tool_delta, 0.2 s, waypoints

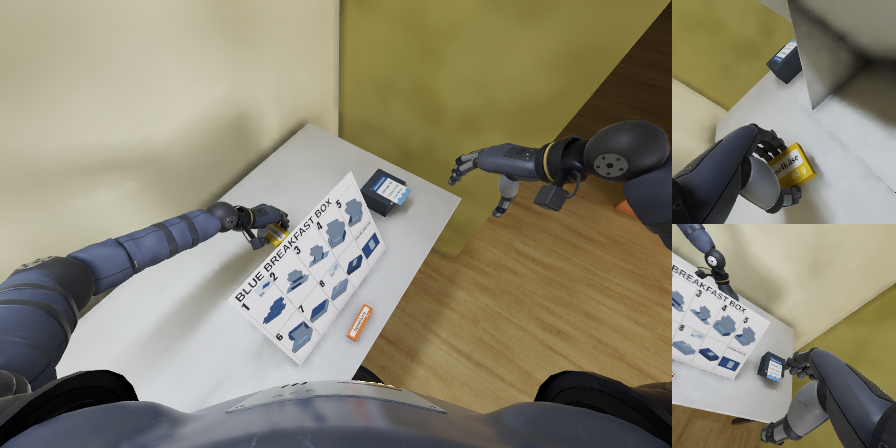R 271 438 338, 0 100 6, -64 -4 77, 85, tips 15 -3 124, 21 97 126, 4 97 125, -12 98 122, -28 98 106. L -185 751 428, 0 100 0, -69 0 -73, 50, tips 16 -16 124, 21 -81 126, 4 -80 125, -12 -80 122, -28 -77 109. Base. Head 0 58. Camera 816, 0 85 53, 100 0 0

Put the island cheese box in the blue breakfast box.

R500500500500500500501t500500500i500500500m500500500r500500500 L484500475500500500485t500480497i500510499m500508499r500502500l500500500 B500500500
